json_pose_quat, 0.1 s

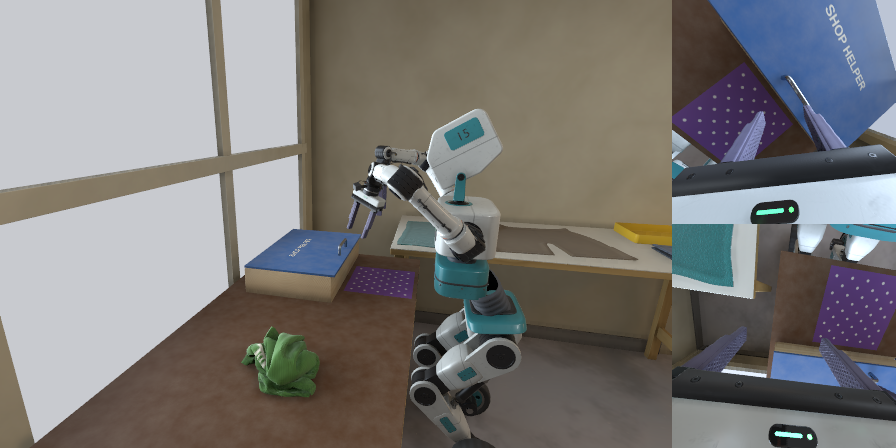R 391 -204 242, 0 0 -100, 0 100 0, 128. L 452 52 209, 31 -8 -95, 84 -45 31, 68. Base. Camera 181 1442 631, 24 -93 -27, -97 -25 0
{"right": {"position": [0.391, -0.204, 0.242], "rotation": [0.000, 0.001, 1.000, 0.000], "gripper": 0.128}, "left": {"position": [0.452, 0.052, 0.209], "rotation": [0.114, 0.844, 0.513, 0.113], "gripper": 0.068}, "base": [0.000, 0.000, 0.000]}

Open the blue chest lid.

{"left": {"position": [0.464, 0.047, 0.207], "rotation": [0.126, 0.805, 0.566, 0.125], "gripper": 0.062}}
